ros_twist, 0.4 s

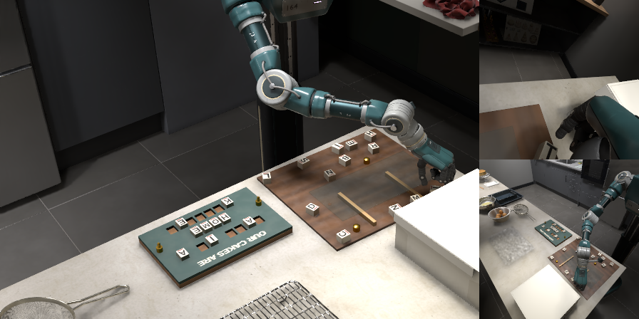R 580 192 47, 1 0 -100, 56 83 0, 25, tips 15 19 125, 15 75 126, 6 44 74, -10 40 66, -21 39 59. Base. Camera 1990 -693 1268, -80 21 -57, 30 95 -7

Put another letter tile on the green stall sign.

twist: {linear: {x: 0.000, y: 0.002, z: -0.026}, angular: {x: 0.00, y: 0.00, z: 0.00}}
gripper: {position: 0.026}
thumb: {thumb_x: 0.000, thumb_y: 0.000, thumb_z: 0.000}
index: {index_x: 0.000, index_y: 0.000, index_z: 0.000}
middle: {middle_x: 0.000, middle_y: 0.000, middle_z: 0.000}
ring: {ring_x: 0.000, ring_y: 0.000, ring_z: 0.000}
little: {little_x: 0.000, little_y: 0.000, little_z: 0.000}
cmd_vel: {linear: {x: 0.000, y: 0.000}, angular: {z: 0.000}}
